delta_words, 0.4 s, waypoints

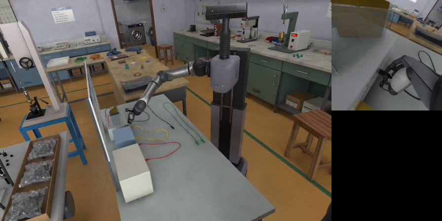R -340 750 1198, -42 88 -24, -36 8 93, 1, tips 12 29 90, 15 48 92, 6 38 53, -9 36 47. Base. Camera 1606, -5 49 87, 100 10 0

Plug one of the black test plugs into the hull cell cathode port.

R left 1 down 1 near 1 tipaway 0 close 1t506522486i505478483m500500500r500500500 B500500500
